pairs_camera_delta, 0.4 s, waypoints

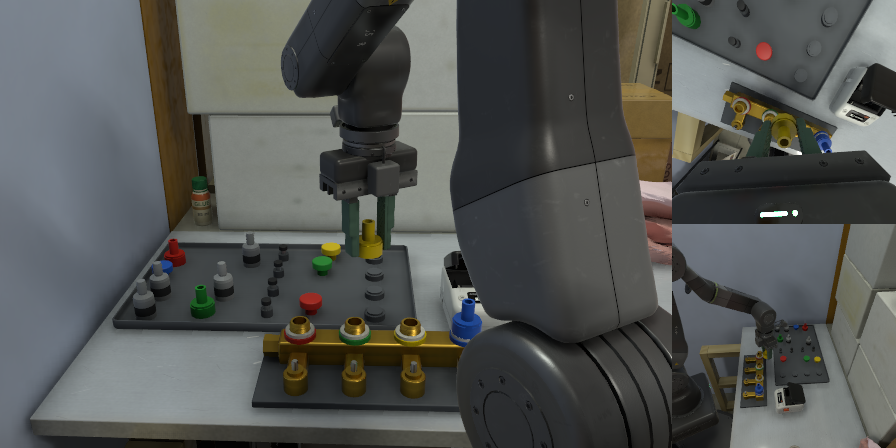R 41 23 761, 1 92 39, 89 -19 41, 35. Base. Camera 1228, -1 -92 -39

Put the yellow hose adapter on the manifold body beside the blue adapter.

position x=+49 y=+55 z=-21 rotation rx=-0.3 ry=-14.5 rz=-6.4 grip=-34 | base forward=+0 left=+0 turn_left=+0.0
